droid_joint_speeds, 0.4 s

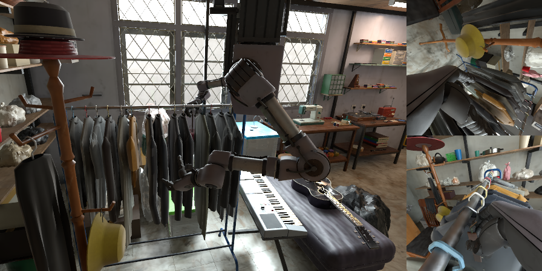R joints -12 79 75 142 -72 -41, 366 -515 1299, -21 66 -72, 92 38 7, 19, tips 15 30 124, 22 64 125, 5 63 125, -11 41 63, -27 38 57. L joints -49 14 137 52 -29 100, 297 185 1243, 64 -76 15, -46 -21 86, 96, tips 15 12 123, 26 -105 124, 5 -106 125, -16 -106 122, -40 -102 103. Torso joints 805. Base. Camera 37 1026 1702, 15 -93 -33, -98 -17 3

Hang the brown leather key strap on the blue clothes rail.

[0.36, -0.13, -0.21, -0.27, -0.30, 0.14, 0.74, 0.000, -0.008, 0.000, 0.000, 0.009, 0.000, 0.000, 0.012, 0.000, 0.000, -0.001, 0.003, 0.001, -0.002, 0.003, 0.00, 0.00, 0.00, 0.00, 0.00, 0.00, 0.00, 0.000, 0.000, 0.000, 0.000, 0.000, 0.000, 0.000, 0.000, 0.000, 0.000, 0.000, 0.000, 0.000, 0.000, 0.000, 0.000, 0.000, 0.000, 0.000]
